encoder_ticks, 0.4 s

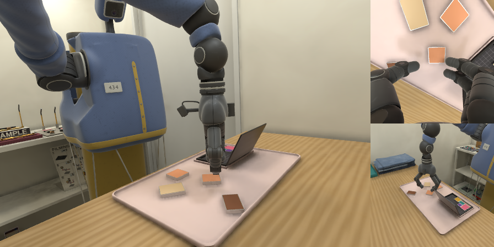R joints 118 17 -117 112 -63 18 46, 663 22 54, -1 0 -100, -74 67 1, 55, tips 0 -40 164, 15 38 165, -15 38 166. Torso joints 539. Camera 1055 -328 260, -81 55 -18, 57 82 -7
3385,2238,718,3327,1330,2252,2573,55,0,-40,164,15,38,165,-15,38,166,539

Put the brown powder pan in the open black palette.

3379,2254,666,3240,1344,2268,2403,55,0,-40,164,15,38,165,-15,38,166,540
